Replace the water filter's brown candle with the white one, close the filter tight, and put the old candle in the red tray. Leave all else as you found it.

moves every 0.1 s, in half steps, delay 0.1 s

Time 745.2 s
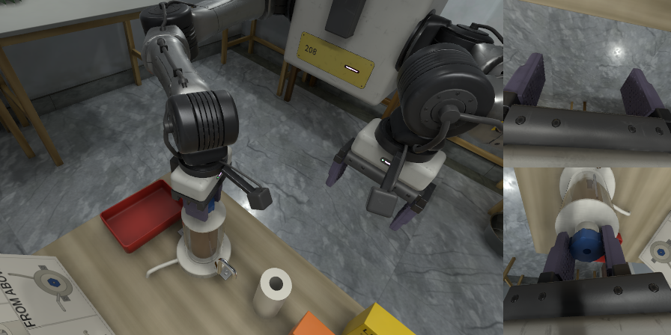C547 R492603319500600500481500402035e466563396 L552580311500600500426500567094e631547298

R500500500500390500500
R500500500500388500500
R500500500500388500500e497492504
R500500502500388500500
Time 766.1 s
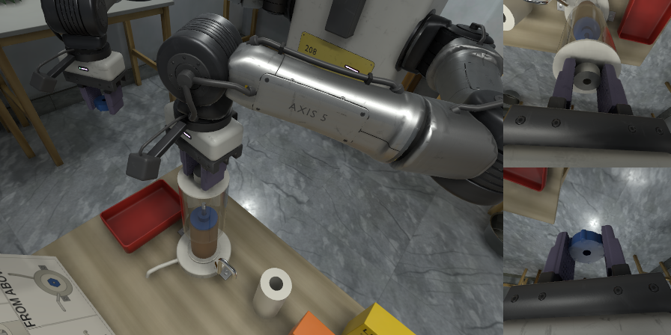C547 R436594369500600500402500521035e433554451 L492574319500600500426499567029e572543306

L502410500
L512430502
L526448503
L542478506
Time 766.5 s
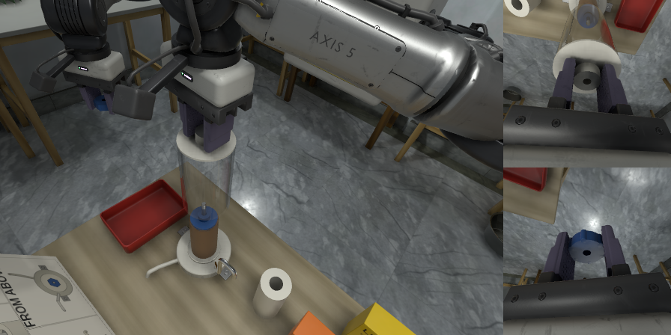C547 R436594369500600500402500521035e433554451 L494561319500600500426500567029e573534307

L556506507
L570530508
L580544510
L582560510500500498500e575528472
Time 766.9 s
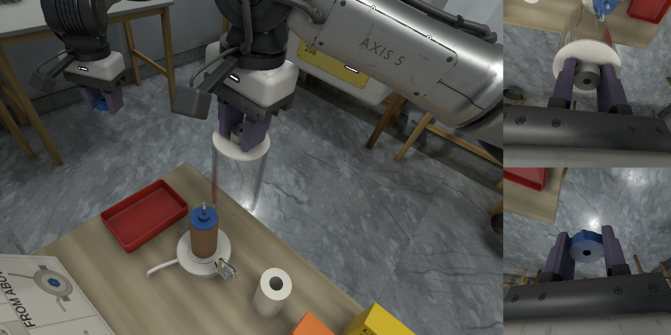C547 R436594369500600500402500521035e433554451 L511568321499600500426500567029e586538301

L576572509
L552588506
L528602503
L512608502
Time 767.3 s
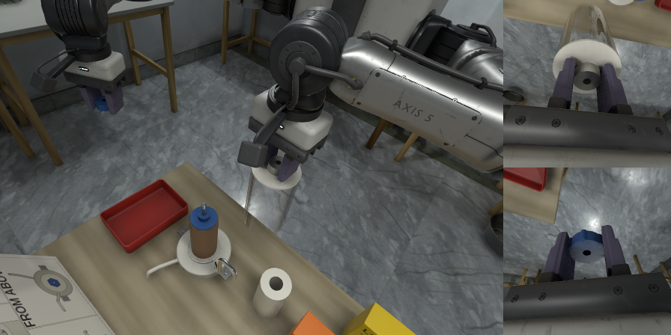C547 R436594369500600500402500521035e433554451 L520585323500600500426500567029e597548297

L504606501
L500598500e502542498
L500586500
L500560498
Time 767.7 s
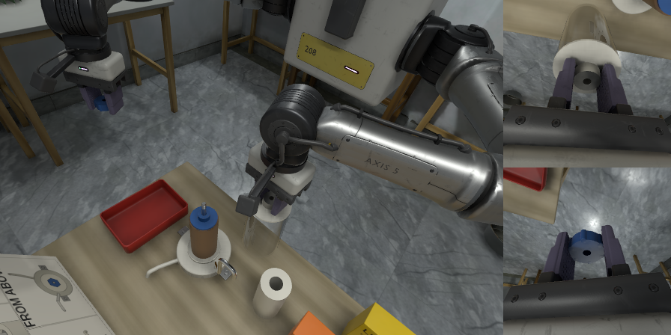C547 R436594369500600500402500521035e433555451 L521607323500600500426500567029e598558297

L500536500500500500523
L498516500
hold
hold
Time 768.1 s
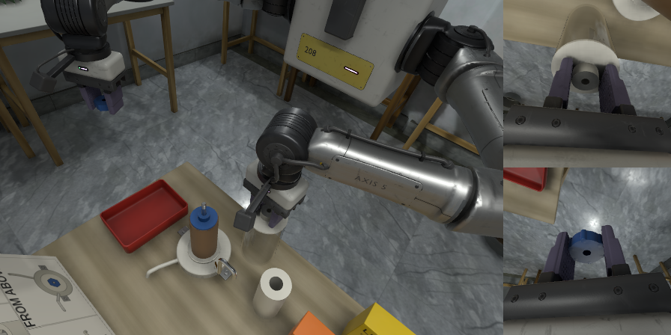C547 R436594369500600500402500521035e433554451 L521611323500600500426500567048e598561297

hold
hold
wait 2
L494470499
L484444497500500500518
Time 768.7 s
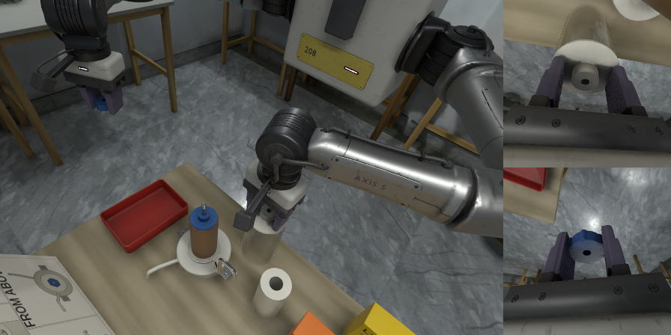C547 R436594369500600500402500521035e433554451 L521609323500600500426500567052e598560297

L456440493
L431456490
L408478490
L402496491
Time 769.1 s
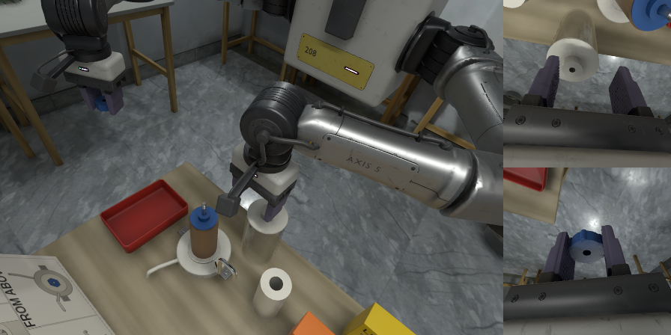C547 R436594369500600500402500521035e433554451 L510600321500600500426500567070e586555300

L412516491e425500528
L431532490
L460552494
L484570499500500502460
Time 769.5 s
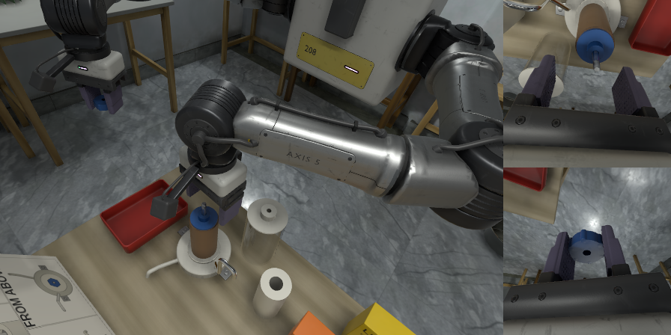C547 R436594369500600500402500521035e433554451 L492606319501600500426500567070e572558305

L498562500500500502460
L500542498500500502460
L500520498
L500506500500500500460
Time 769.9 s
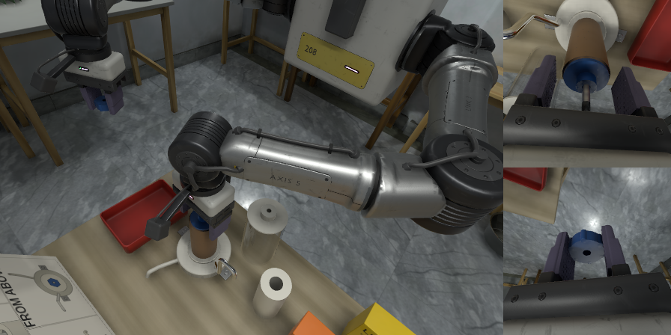C547 R436594369500600500402500521035e433554451 L491615319500600500426500567055e572563305

L500500500500500500460
L500500500500500500490
L500500500500500500490
L500500500500500500490
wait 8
L500468500
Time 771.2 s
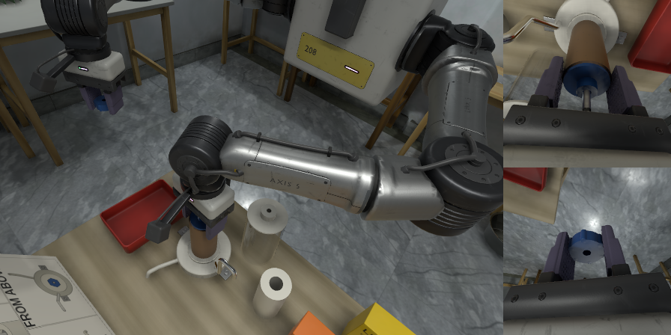C547 R436594369500600500402500521035e433554451 L491615319500600500426499567054e572563305

L500432500
L500404500e498446498
Re502496500 L500392500e498438500
L498384500e495438503
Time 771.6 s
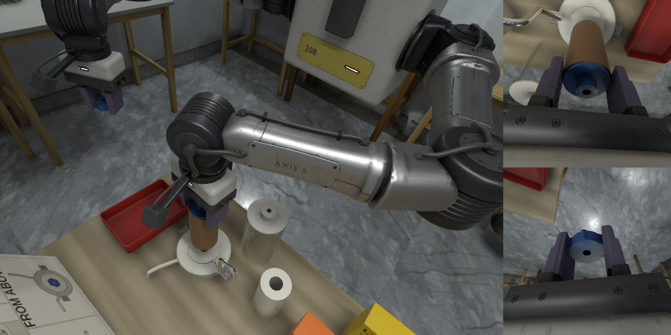C547 R436593369500600500402500521035e433553451 L492597319499600500426499567054e572553305

L500388500e497444505
L500400500e495448507
L498418502e492456509
L493436503
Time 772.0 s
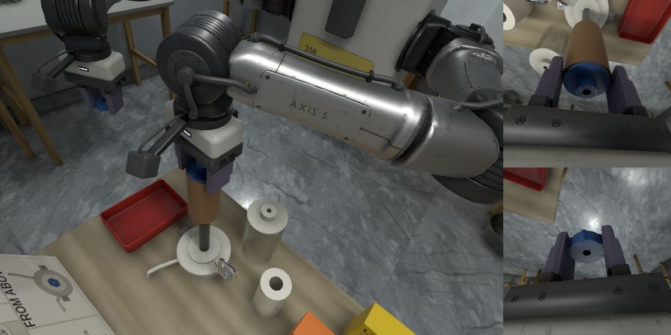C547 R436593369500600500402500521035e433553451 L491576319500600500426500567054e571542306

L486454507
L475480513
L466502520
L461524523
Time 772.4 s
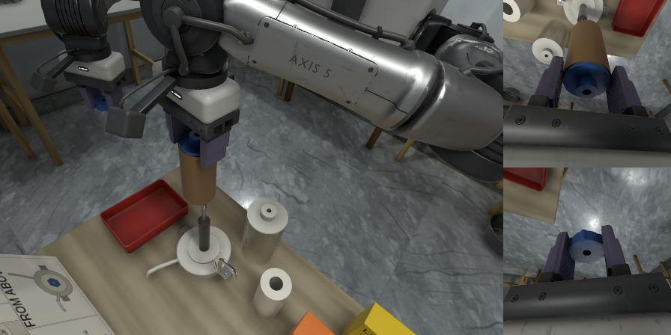C547 R436594369500600500402500521035e433553451 L488570321500600500426500567054e566539310

L458540524
L448558528
L436570534
L429576539
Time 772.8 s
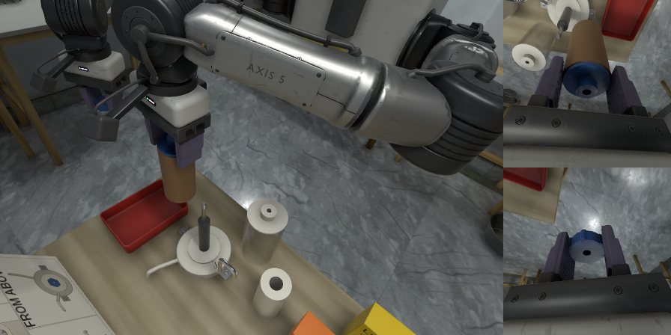C547 R436594369500600500402500521035e433553451 L475583328500600500426500567054e555546316

L429576541e434530554
L429576541
L434574536
L452570525
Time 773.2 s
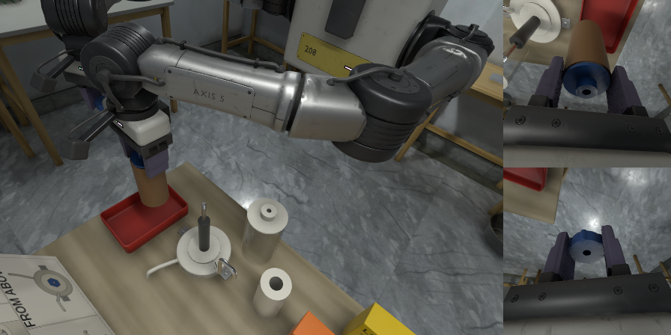C547 R436594369500600500402500521035e433554451 L462597335500600501426500567054e541554329

L473560515
L491534504
L498510500
hold
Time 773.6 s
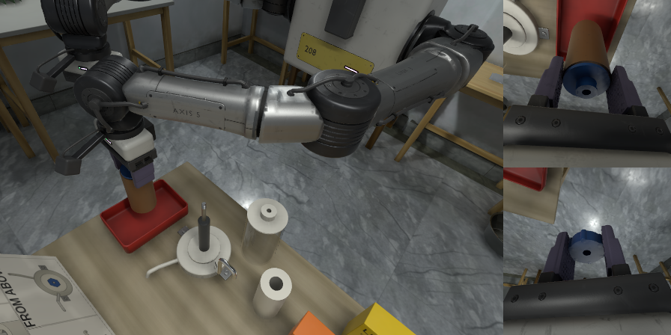C547 R436594369500600500402500521035e433554451 L457608338500600500426500567054e538559333

hold
hold
hold
L500520500
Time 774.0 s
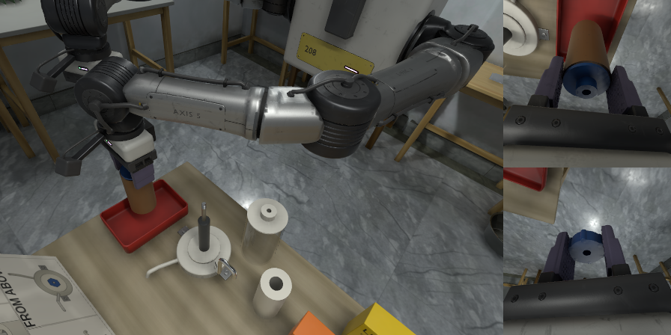C547 R436594369500600500402500521035e433554451 L456608338500600500426500567054e538559333

L500540500
L500548500
L500544500
L500534500
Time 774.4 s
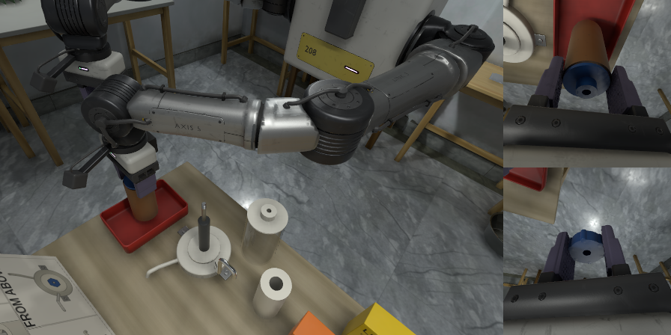C547 R436594369500600500402500521035e433554451 L456618338500600500426499567054e538564333

L500524498498500500517
L500510498
L500502500500500500500
hold
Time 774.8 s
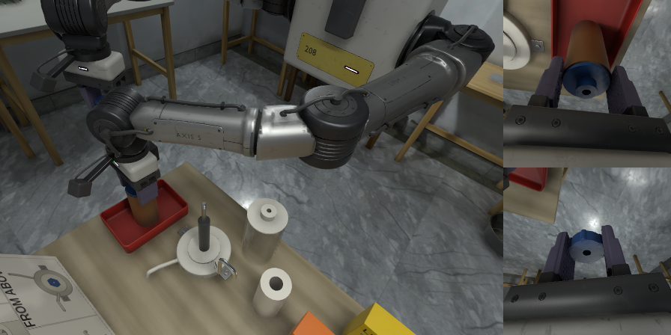C547 R436594369500600500402500521035e433554451 L457620338500600500426500567061e538566334

hold
hold
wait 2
L500470500e496476497
L500440500
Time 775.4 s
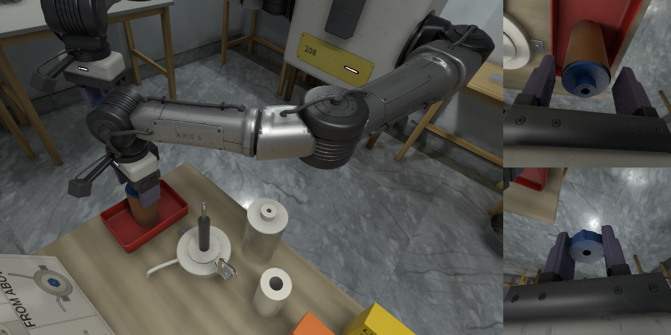C547 R436594369500600500402500521035e433554451 L457620338500600500426500567071e538564334

L503416495
L514414491
L537428477
L558452463
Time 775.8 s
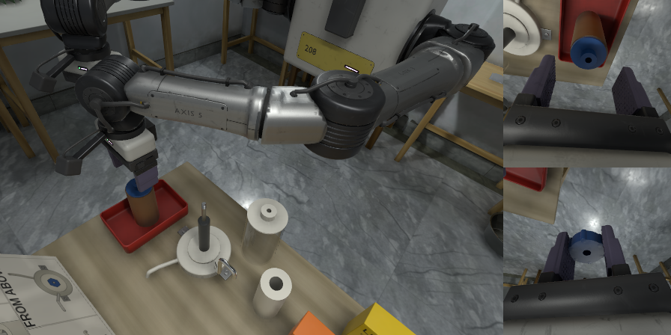C547 R436594369500600500402500521035e433554451 L459602337499600500426500567071e542555328

Re498500500 L576476448e569482430
L585492443
L589500442
L589502442
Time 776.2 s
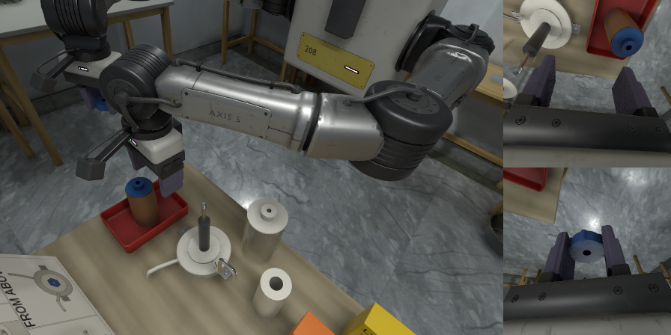C547 R436594369500600500402500521035e433554451 L475598326499600499426500567071e559553313

L589502440
L589500440e589496452
L589500442e590494459
L587500442e591498465
